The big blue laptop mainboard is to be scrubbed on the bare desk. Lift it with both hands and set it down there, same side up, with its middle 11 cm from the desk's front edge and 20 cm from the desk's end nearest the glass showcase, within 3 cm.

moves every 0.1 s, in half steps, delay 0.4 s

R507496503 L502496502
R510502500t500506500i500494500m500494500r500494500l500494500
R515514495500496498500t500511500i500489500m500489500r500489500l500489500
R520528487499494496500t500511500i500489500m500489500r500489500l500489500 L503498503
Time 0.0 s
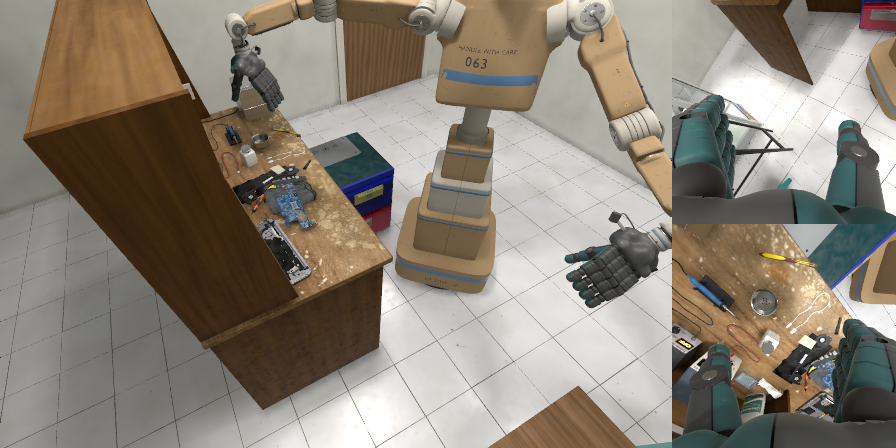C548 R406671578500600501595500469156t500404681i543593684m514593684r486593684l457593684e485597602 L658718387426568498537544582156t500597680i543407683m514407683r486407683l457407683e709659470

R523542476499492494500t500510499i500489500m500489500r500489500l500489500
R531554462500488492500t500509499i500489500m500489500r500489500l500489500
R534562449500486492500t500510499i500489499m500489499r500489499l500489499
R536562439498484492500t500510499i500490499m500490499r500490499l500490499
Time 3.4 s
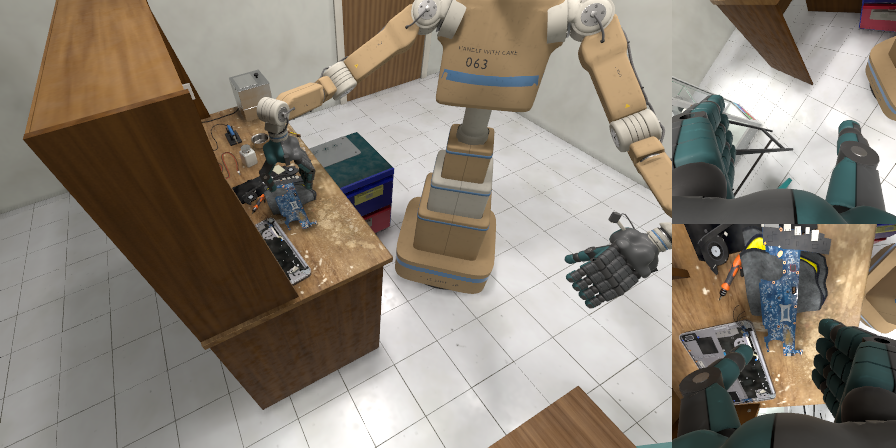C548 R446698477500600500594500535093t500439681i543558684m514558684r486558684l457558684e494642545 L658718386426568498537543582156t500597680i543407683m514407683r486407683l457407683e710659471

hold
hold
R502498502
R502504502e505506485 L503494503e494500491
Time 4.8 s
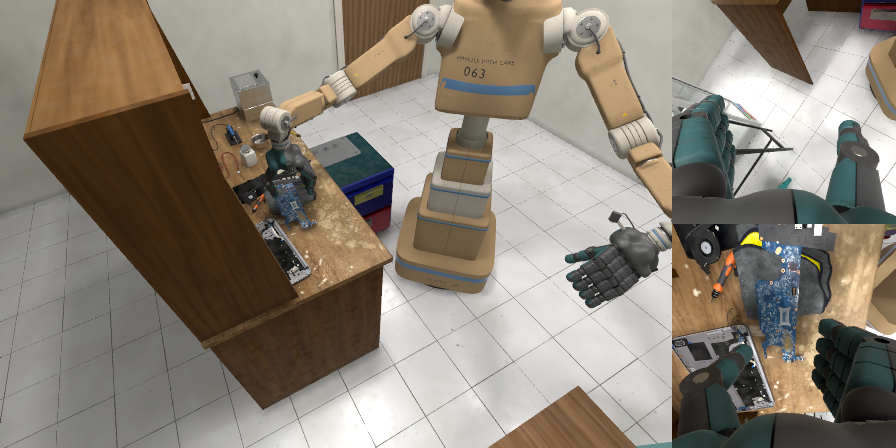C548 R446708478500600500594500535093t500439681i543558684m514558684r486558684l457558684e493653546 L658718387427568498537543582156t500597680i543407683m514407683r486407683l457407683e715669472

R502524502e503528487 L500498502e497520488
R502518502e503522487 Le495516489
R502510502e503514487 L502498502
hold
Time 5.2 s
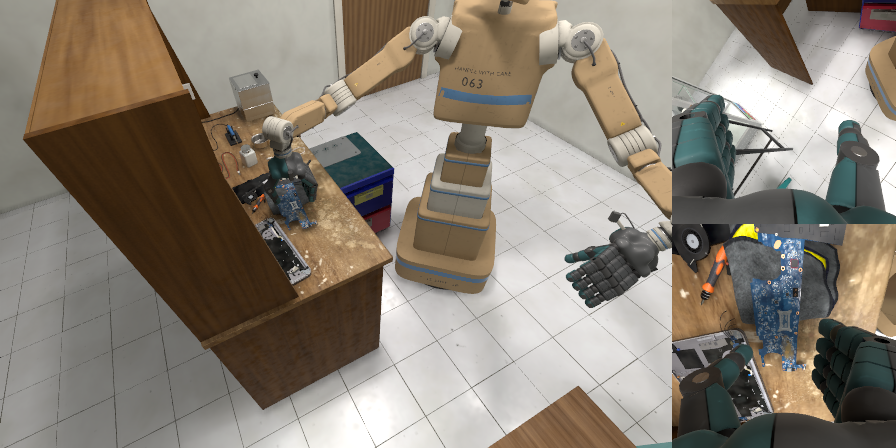C548 R446716478500600500594500535093t500439681i543558684m514558684r486558684l457558684e493661546 L658718387427568497537543582156t500597680i543407683m514407683r486407683l457407683e717676471

hold
hold
hold
hold
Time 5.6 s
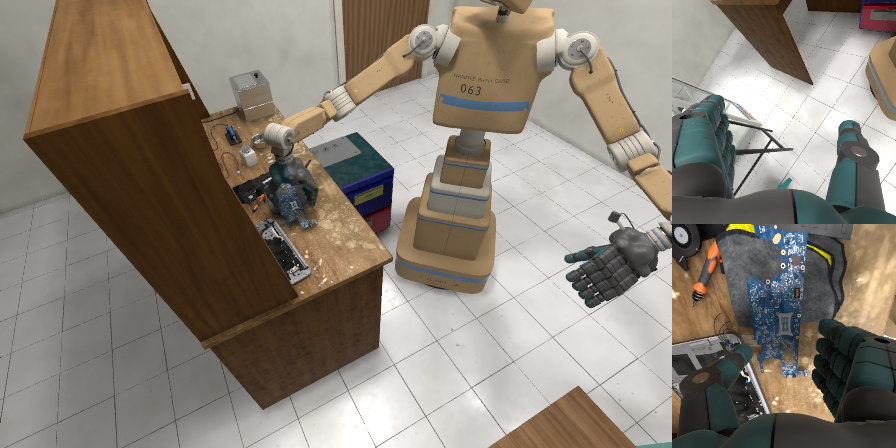C548 R446720478500600500594500535093t500439681i543558684m514558684r486558684l457558684e492665546 L658718386426568497537543582156t500597680i543407683m514407683r486407683l457407683e718679471

R503508493
R501520485500498500500
R502528483
R500528484
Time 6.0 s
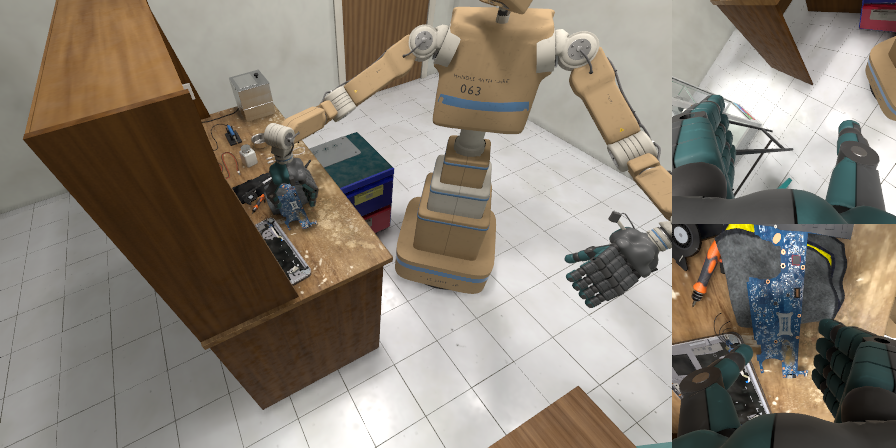C548 R446719478500600500594500535093t500439681i543558684m514558684r486558684l457558684e492665546 L658718387426568498537544582156t500597680i543407683m514407683r486407683l457407683e718678471

R502524489498500500500
R501516496
R502516502
R502516502
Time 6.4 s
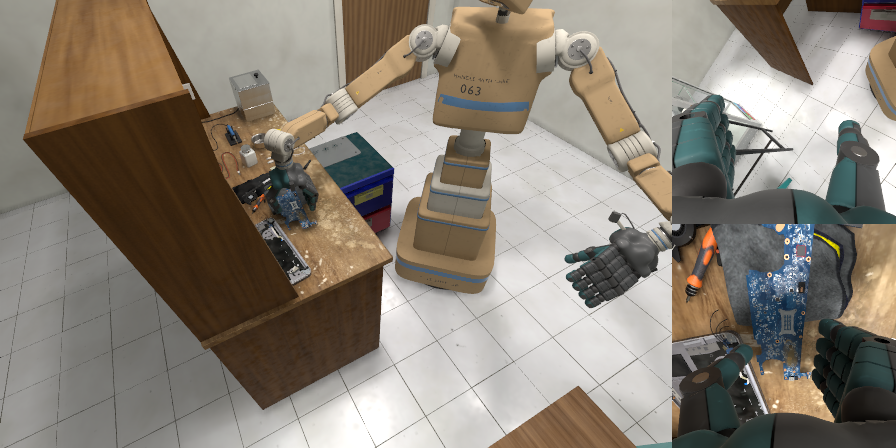C548 R446725474500600500593500536093t500439681i543558684m514558684r486558684l457558684e495666541 L658718386426568498537544582156t500597680i543407683m514407683r486407683l457407683e718678471

R502516502
R502512502
R501506504
hold
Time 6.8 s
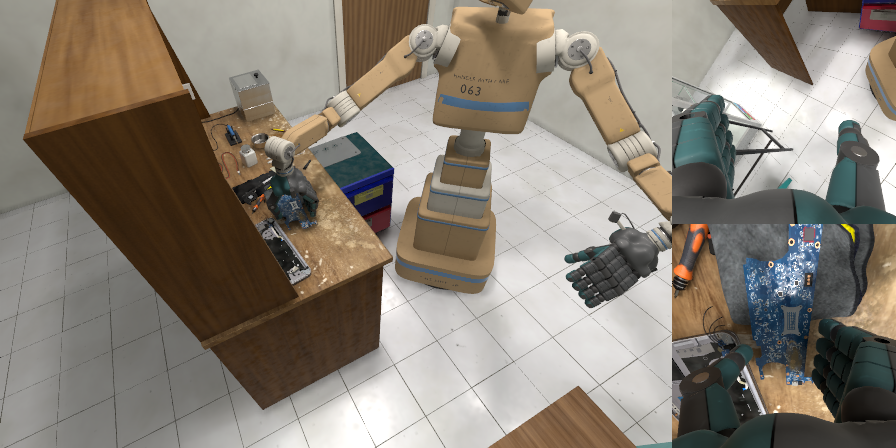C548 R446730473500600500593500536093t500439681i543558684m514558684r486558684l457558684e496667540 L658718387426568498537544582156t500597680i543407683m514407683r486407683l457407683e718679471

R503496503
hold
Rt500502500i500497500m500497500r500497500l500497500
Rt500504500i500495500m500495500r500495500l500495500
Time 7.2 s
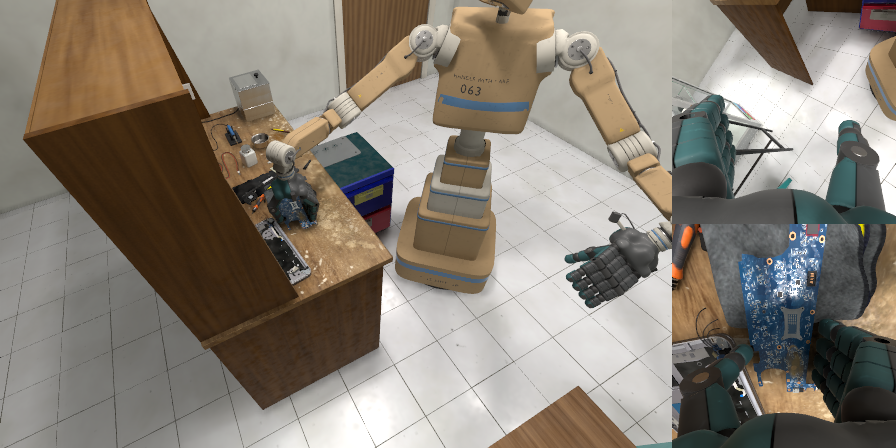C548 R445733473500600500593500536093t500439681i543558684m514558684r486558684l457558684e497668539 L658718386426568498537544582156t500597680i543407683m514407683r486407683l457407683e718678471

hold
Rt500504500i500495500m500495500r500495500l500495500
Rt500504500i500495500m500495500r500495500l500495500
Rt500504500i500495500m500495500r500495500l500495500
